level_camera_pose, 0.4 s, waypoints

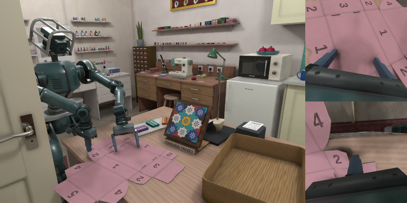R -355 532 945, 0 100 0, -79 -1 61, 0. L -156 537 960, 22 78 -58, -93 -1 -37, 110. Base. Camera 557, -1 29 96, 100 4 0
R411633486500600500421499561000 L461634490522578442407499463110 B500500500

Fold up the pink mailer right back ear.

R412637486500600500421499561000 L461640490522578442407499463110
